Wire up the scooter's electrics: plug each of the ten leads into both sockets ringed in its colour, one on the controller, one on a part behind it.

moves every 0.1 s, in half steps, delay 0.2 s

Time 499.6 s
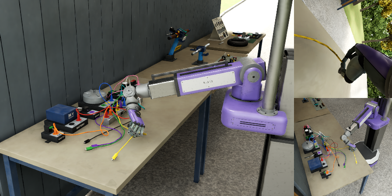C521 R483687595463585462571500430000t518541603i520553603m507533570r492528564l483531556e504636629

R518536519
R513524513
R508514509
R504504505
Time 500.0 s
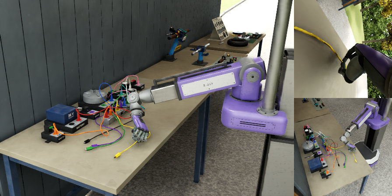C521 R487697600463585462571500430000t518541603i520553603m507533570r492528564l483531556e507644633

R502500501
hold
hold
hold
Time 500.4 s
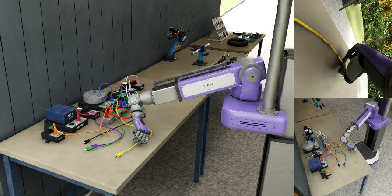C521 R488699601463585463571500430000t518541603i520553603m507533570r492528564l483531556e508646634

hold
hold
hold
hold
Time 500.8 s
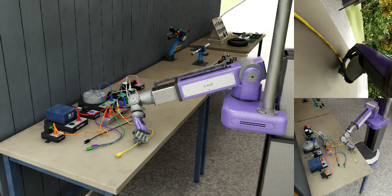C521 R488699601463585463571500430000t518541603i520553603m507533570r492528564l483531556e508646634

hold
hold
hold
hold
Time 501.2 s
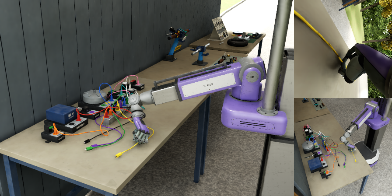C521 R488699601463585463571500430000t518541603i520553603m507533570r492528564l483531556e508646634

hold
Rt500507496i501493495m500500503r500501501l500500502
Rt499497501i499504500m500499507r499501505l500501508
Rt498488501i498513502m500502510r499502512l499501512
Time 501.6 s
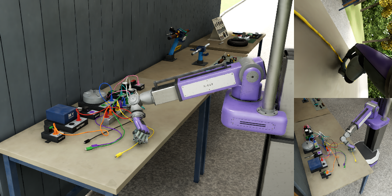C521 R488699601463585463571500430000t518541603i520553603m507533570r492528564l483531556e508646634

Rt499486501i496516502m500502512l499502512
Rt500488501i496512502m499503509r500502506
Rt500495501i498505501m499503506r500501503
Rt500499500i499501500m500501502
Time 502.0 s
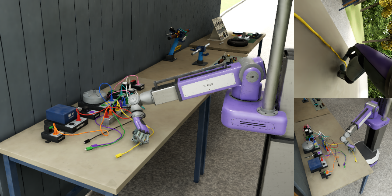C521 R488699601463585463571500430003t517531604i519565605m507534581r491530575l482531567e508646634

Ri500499500m500501502
hold
hold
hold
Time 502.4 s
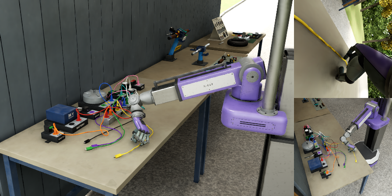C521 R488699601463585463571500430012t517526604i517570605m506536586r491531578l482532570e508646634

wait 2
R502496501
R502492501
R502486501
R502474501
R499460502
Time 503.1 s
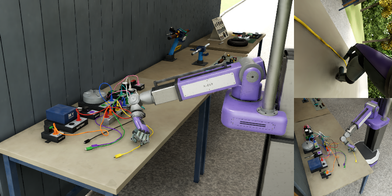C521 R488698601463585463571500430011t517526604i517569605m506536587r491531578l482532570e508645634

R490454500
R481452498
R471452495504504501500
R462452491512508501500
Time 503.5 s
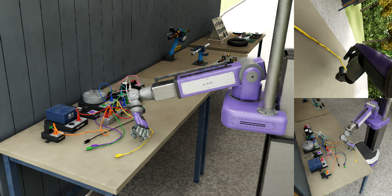C521 R487691601463585463571501430011t517526604i517569605m506536587r491531578l482532570e507639634

R451452488519516505500
R444446485525524510500
R436440481531530516500
R431434478535536524500
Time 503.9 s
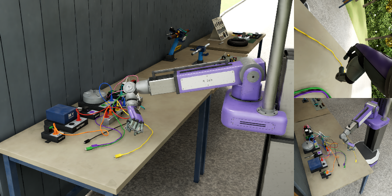C521 R479682599460587472567507426011t517526604i517569605m506536587r491531578l482532570e502629630

R428434475536542538500
R427434474538542552500
R428434472537540564500
R431434472534538571500
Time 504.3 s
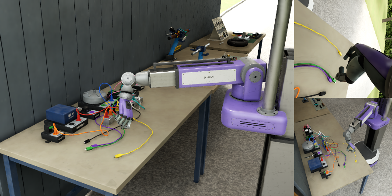C521 R463669595443582505544535417011t517526604i517569605m506536587r491531578l482532570e503614615

R436438471521532574500
R442444471507526573500
R450452474495516569500
R460462474489506567500
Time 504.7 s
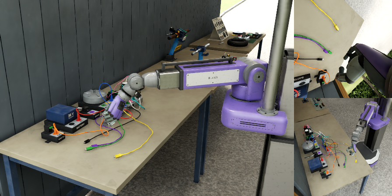C521 R448655590419544538497562422011t517526604i517569605m506536587r491531578l482532570e512611597

R473476479486496555500
R486488482487488540500
R492492491488488531500
R492492494488486529500
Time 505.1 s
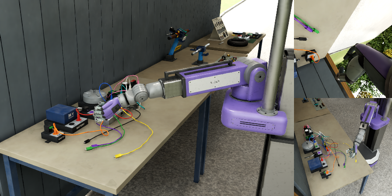C521 R438645585410509542466548419011t517526604i517569605m506536587r491531578l482532570e516621591

R497498490487478523500
R501506488485470519500
R508512486483462515500
R513518490480454510500
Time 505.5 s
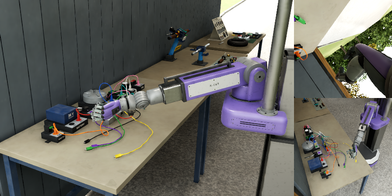C521 R436643582406494533467533411011t517526604i517569605m506536587r491531578l482532570e516629595

R521524489480446500500
R529534489482440484500
R533538490486434469500
R539544492490432454500
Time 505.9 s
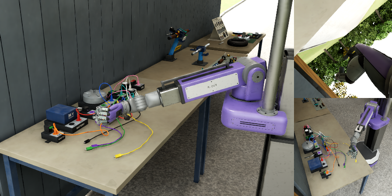C521 R439647578401490502496519402011t517526604i517569605m506536587r491531578l482532570e514636606

R542548494497436445500
R544550496505446444500
R545550497512454449500
R546548500514462455500
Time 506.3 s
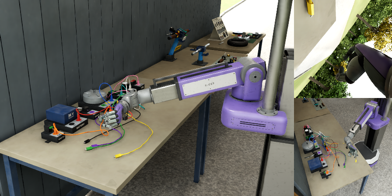C521 R447658574411517458543506410011t517526604i517569605m506536587r491531578l482532570e503637620

R546544500515470464500
R543542500515476471500
R538536499511482479500
R533532503508488486500
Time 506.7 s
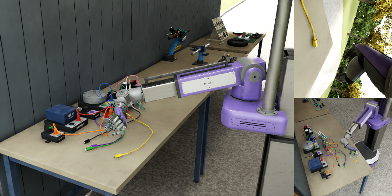C521 R458670573436548440567496426011t517526604i517569605m506536587r491531578l482532570e494638622

R528530504505494494500
R518528503
R509524502
R503516502
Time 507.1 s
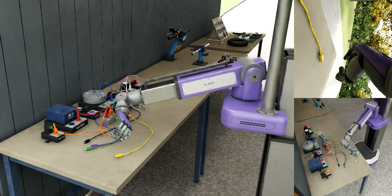C521 R465678573448558438573493432011t517526604i517569605m506536587r491531578l482532570e494641622

R503508502
hold
hold
hold
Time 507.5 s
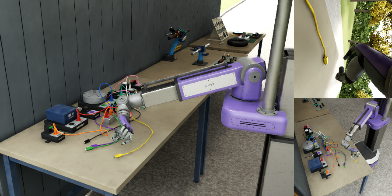C521 R466682573448558438573493432011t517526604i517569605m506536587r491531578l482532570e495644622

R501508498500508500500t500503500i500497500
R500518497500518500500t500502499i500498499m500500499r500500499
R500530493500530500500t500506498i501494497m500499497r500499497l501499498
R500536493500536500500t500502500i500498500m500501500r500500499l500500501
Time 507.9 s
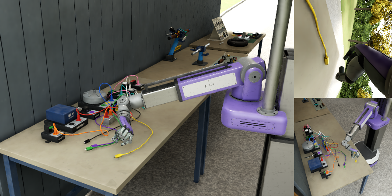C521 R466684573445559440570493429009t517527604i517568605m506536587r491531578l482532570e495645622

R502542494500532500500t500501500i500498500m500500501l500500501
R501544496500524500500t501505499i501494498m500499498r500499497l501500498
R501542498500514500500t500499500i500501500m500500501r500500501l500500501
R503536500t500499501r500500501
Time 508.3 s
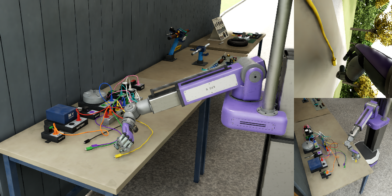C521 R465692572434559453553493416005t517531603i518564604m506536586r492531577l482532570e504651619

R502524501l500501502
R502516501t500499501
hold
hold
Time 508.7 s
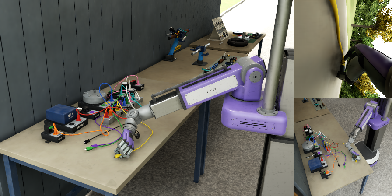C521 R465699572432559456549493413005t516531603i518565604m506536587r492531578l482532570e506658617

Rt503498502
Rt504498502i500500501
Rt503500501i500499500
Rt503504501i501496500
hold
Ri500495500
Rt502503500i500495499
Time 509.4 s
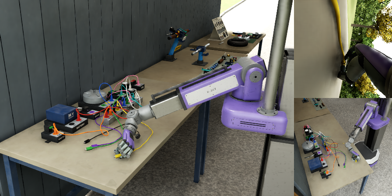C521 R465699572432559456549493413003t515532603i518564605m506536587r492531578l482532570e506658617

Ri500498499
Rt502500499i500497498m500500499r500500499
Rt502502498i501494497m500499496r500499496l501499497
Rt503505498i502492496m500498496l502499496
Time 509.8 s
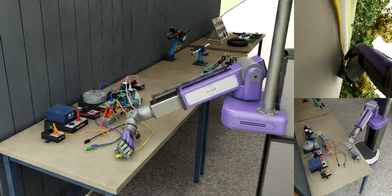C521 R465699572432559456549493413000t515534604i518562605m506536587r492531578l482532570e506658617

R500500503m500498496r500499496
Rt502506498i501492497m500498496r500499496l502500496
Rm500498496r500499496l501499496
R500498503i501493497m500499496r500499496l501499496
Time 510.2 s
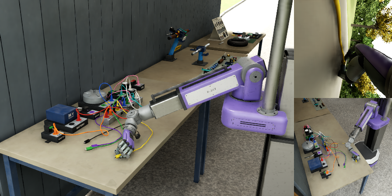C521 R465699572432559456549493413000t516534603i519561604m506534582r492530574l483531566e506658617

R500488503m500499496r500499496l501499496
R500478503m500499496r500499496l501500496
R502472501i501494497m500499496r500499496
R502472501t501503497i501497498m500499496r500499496
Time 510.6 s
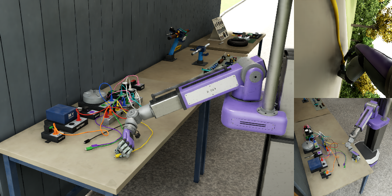C521 R465698572432559456549493413000t517534604i519560604m507533577r492529570l484530561e506657618

R502480501t500503498i500497499m500500497r500500497
Rm500501499r500501499l500501501
Rm500501501l500500502
Rm500501502l500500503
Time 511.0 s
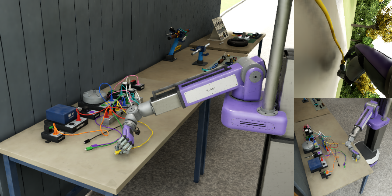C521 R465693572432559456549493413000t518535604i518561604m507532573r492528567l484531558e507653618

Rt500503497i501495498
R503494502t500507496i501492496
R503488502t500509494i502490494m500500499r499500497l501500500
R504478501m500500497l501500499
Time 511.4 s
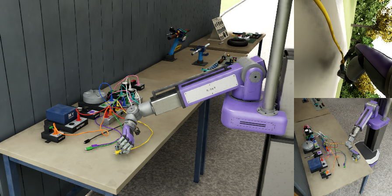C521 R465693572432559456550493413000t517535604i518561605m507533574r492529567l483531560e507653618

R504470501t501511494i502490495l501500498
R503470502499504502500i502491496m500500497r500500497
R500472507497508500500r500500497l500500499
R496474512497514498500
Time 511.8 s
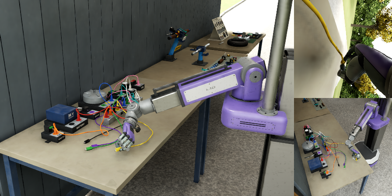C521 R466689572432559456549493413000t517535604i519559604m507533572r492529566l483531558e507650618

R491474518495520496500
R485470523492526497500
R480464530489532494500
R474458540486538492500
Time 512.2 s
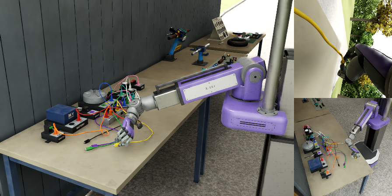C521 R464684575428559463539490408000t517535604i520559604m507533570r492529564l483531557e510646618

R472454549483544492500t501513491i501489494
R468452561479550491500t501515490i501487493
R464450570475556490500t502517488i503486491
R462446582469562491500t502519487i501484490
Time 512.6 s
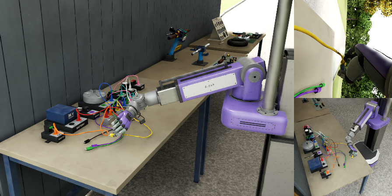C521 R458675584424561478511478403000t517535604i519559604m507533570r492529564l483531557e514641621

R464444593466566492500t504520485i500483488
R467444606462568491500t504521484i503482488
R470446611458568493500
R475448617454568495500
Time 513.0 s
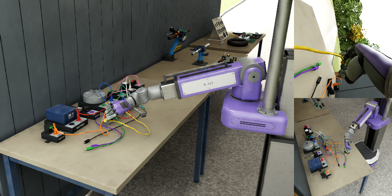C521 R449665602424565498467458416000t516536605i520559604m507533570r492529564l483531557e518635626

R481452617452566496500
R486456623452566501500
R490462621453564502500
R496472598462552501500
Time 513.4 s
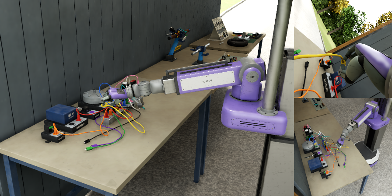C521 R443655626430570510433439458000t516536605i519559604m507533570r492529564l483531557e521630633

R498480572472538504500
R499482560478530503500t503521482
R502486557479528501500
R502486570474536505500
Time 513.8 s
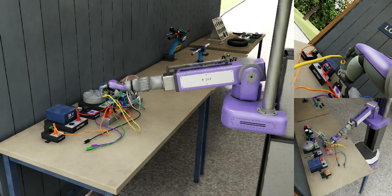C521 R442650645433573514426433499000t517536605i519559604m507533570r492529564l483531557e521627637

R502484595461550508500
R504484616453560512500t503519484i503484490r500500498
R509490626449564514500t503521482i503482488
R512498623451564515500
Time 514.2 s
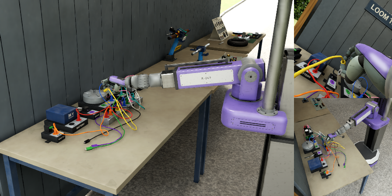C521 R442648661435575515433435537000t517536605i519559604m507533570r492529564l483531557e519625641

R513504618453566515500
R511510614453566515500
R511514607455566516500
R509518600455566519500
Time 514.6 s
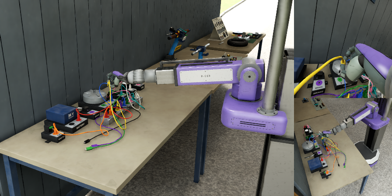C521 R443648686436575517466452581000t517536605i520559604m507533570r492529564l483530557e513623650

R508522592460566520500
R505524579464564518500
R500526568466560514500
R494526554470554512500
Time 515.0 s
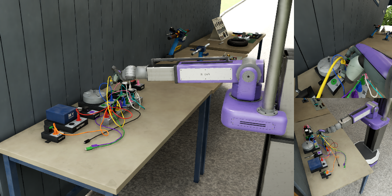C521 R444653707436573524513480597000t517536605i520559604m507533570r492529564l483530556e501621659

R490524540475548509500
R486524527480542507500
R483522519481536505500
R482522514484532505500t503520482i503484490
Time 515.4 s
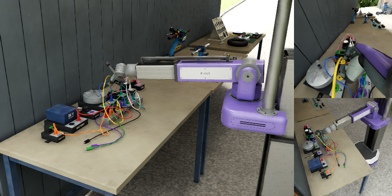C521 R443659717440574532549502587000t517536605i520559604m507533570r492529564l483530557e487621667

R482520507488526503500t502518484i502486492
R483524502492518501500t502514487i502490495m500499499l501501499
R486530502494514501500t501511490i501493498
R488540503496508499500i501492497l501500500
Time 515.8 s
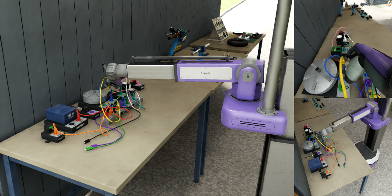C521 R439664719445575536566512574000t517537605i519559604m507533570r492529564l483531556e475622670

R490552503
R494560501
R499558502t501509493i502489494l501500501
R502544501
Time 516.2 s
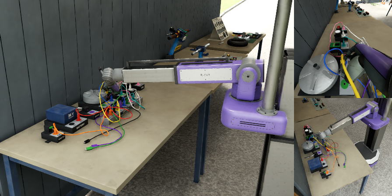C521 R436674720448577537570514570000t517538602i519562606m507532569r492529563l483531556e469628672

R502528501
R503514500
R503506500
hold
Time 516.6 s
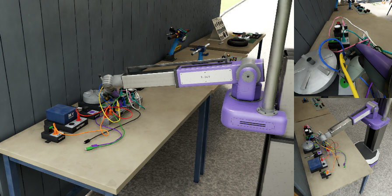C521 R436683720447577537570514570000t517537602i519561606m507532569r492529563l483531556e468637672

hold
hold
R501498498495502496500t500508494
R502500497492502494500
R502506497492500494500
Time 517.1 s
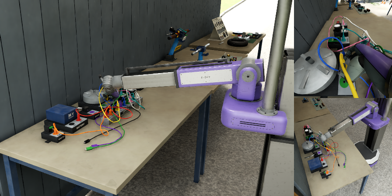C521 R436683720447577537570514570000t517537602i519561606m507532569r492529563l483531556e468638672

R502510497492500494500
R502510497
R503510500
R501508498
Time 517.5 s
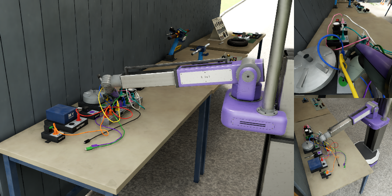C521 R436685719451581533571514569000t517537602i519561606m507532569r492529563l483531556e466638673

hold
R503504500t500510494i501487492m500501501
R504506501t501512493i502485491
R503506502t501514491i503484489
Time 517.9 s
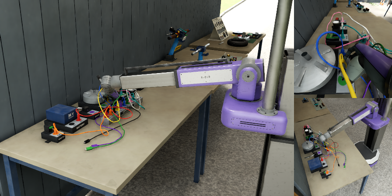C521 R436686719452581533571514569000t517537602i520561606m507532569r492529563l483531556e466639673

R501506506t502517489i504482488
R501506506t502518487i504481487
R499506504t502519486
R499506502t503520487i504480485
